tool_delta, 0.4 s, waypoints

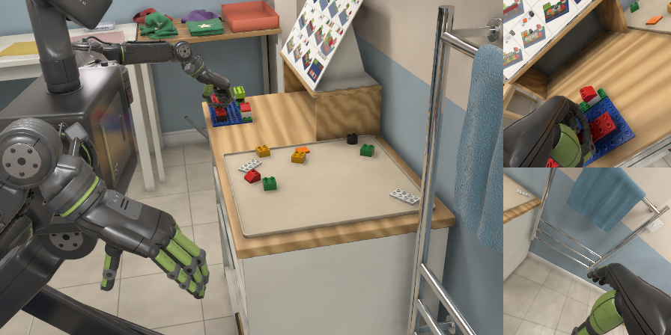R -153 436 536, 0 100 0, 100 0 0, 96, tips 15 -12 123, 21 106 124, 4 106 125, -13 107 122, -28 104 102. L -144 645 1642, 0 100 -1, -99 0 -16, 0, tips 18 -40 104, 20 -52 105, 7 -43 72, -10 -40 64, -21 -39 58. Base. Camera 679, -3 47 88, 100 6 0

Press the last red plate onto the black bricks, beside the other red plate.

R498500500500500500500 L501504524t500504503i498492504m500500503r500500502l500500502 B500500500
